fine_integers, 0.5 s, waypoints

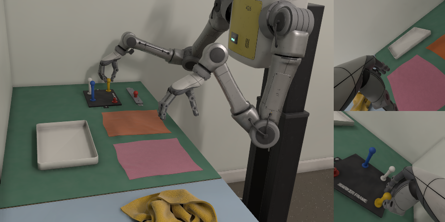R 550 -582 874, 0 0 -100, 100 1 0, 16, tips 16 35 134, 26 67 135, 6 67 135, -11 60 131. L 445 197 990, 0 0 -100, -100 0 0, 104, tips 9 10 133, 25 -112 135, 6 -113 135, -11 -113 131. Base. Camera 881 1317 1477, -31 -88 -37, -95 31 5
54977,-58165,87450,-22136,-22272,-16,1607,1599,3475,13375,2560,6721,13548,634,6684,13534,-1099,6035,13147,44546,19704,98956,22212,-22208,-55,10370,876,996,13307,2488,-11244,13485,648,-11262,13530,-1136,-11327,13128,0,0,0

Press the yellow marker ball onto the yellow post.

54936,-58046,88565,-22125,-22293,-4,1978,1577,3261,13407,2577,6939,13592,626,6880,13576,-1099,6185,13147,44502,19761,98955,22216,-22212,-32,10370,876,996,13308,2488,-11244,13485,648,-11262,13530,-1136,-11327,13128,-1,2,-2
